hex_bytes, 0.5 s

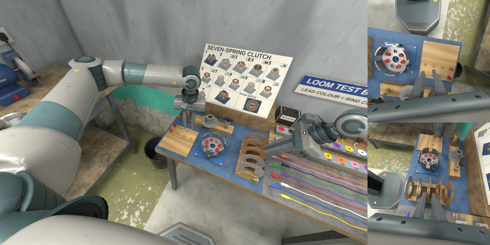R 347 513 317, -45 87 21, 43 0 90, 18. L 25 533 470, 0 100 0, -99 0 14, 24. Base. Camera 630, 0 74 68, 100 0 0

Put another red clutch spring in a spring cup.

8097FE803800800800DBF73BB939747FB80B9E9D02800800800
